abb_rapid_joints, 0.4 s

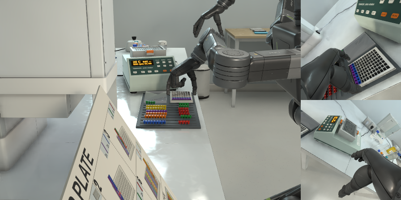R joints 41 131 -8 130 117 -56 31, 344 -343 1059, 0 0 -100, 100 0 0, 96, tips 15 -12 123, 21 106 124, 4 106 125, -13 107 122, -28 104 102. L joints 99 25 -83 115 56 -94 87, 482 24 896, 0 0 -100, -100 1 0, 57, tips 15 2 124, 15 -96 125, 6 -44 74, -10 -40 66, -22 -39 60. Torso joints 186. Base. Camera 538 1297 1280, 5 -95 -31, -100 -4 -1
T_ROB_R: MoveAbsJ [41.3,130.8,-7.7,130.5,117.1,-55.8,30.9], vmax, fine, tool0;
T_ROB_R: g_MoveTo 96.0;
T_ROB_R: Set_thumb [15.0,-12.0,123.1];
T_ROB_R: Set_index [21.1,105.6,124.2];
T_ROB_R: Set_middle [4.0,106.3,125.3];
T_ROB_R: Set_ring [-12.5,106.7,121.6];
T_ROB_R: Set_little [-28.1,104.4,102.2];
T_ROB_L: MoveAbsJ [98.9,25.0,-83.4,115.4,55.6,-94.4,86.5], vmax, fine, tool0;
T_ROB_L: g_MoveTo 56.8;
T_ROB_L: Set_thumb [14.9,1.9,124.3];
T_ROB_L: Set_index [15.0,-96.4,125.0];
T_ROB_L: Set_middle [6.3,-43.6,74.1];
T_ROB_L: Set_ring [-10.1,-40.2,66.0];
T_ROB_L: Set_little [-21.7,-38.9,59.7];
Set_torso [186.3];
Set_base [0.0,0.0,0.0];

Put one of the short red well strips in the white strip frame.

T_ROB_R: Set_thumb [14.9,-12.0,123.1];
T_ROB_L: g_MoveTo 71.7;
T_ROB_L: Set_thumb [14.9,11.6,123.4];
T_ROB_L: Set_index [15.0,-105.6,123.8];
T_ROB_L: Set_middle [6.3,-43.6,73.9];
T_ROB_L: Set_ring [-10.1,-40.2,66.1];
T_ROB_L: Set_little [-21.4,-38.9,59.8];
